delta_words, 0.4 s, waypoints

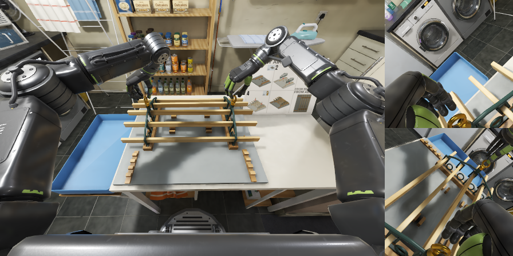R 190 338 472, 1 100 -1, -99 1 -17, 22, tips 15 28 124, 21 65 125, 4 65 125, -13 66 121, -28 69 109. L -210 338 471, -1 100 1, 98 1 -20, 22, tips 15 -28 124, 21 -65 125, 4 -65 125, -13 -66 121, -27 -68 109. Base. Head 0 50. Camera 545, 0 77 64, 100 0 0

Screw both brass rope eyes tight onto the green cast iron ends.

R right 1 down 10 tipaway 1 ccw 3 close 8t500504500i500496500m500496500r500496501l500495500 L left 1 down 10 away 1 tipnear 1 ccw 9 close 9t500496500i500505500m500505500r500504500l500505500
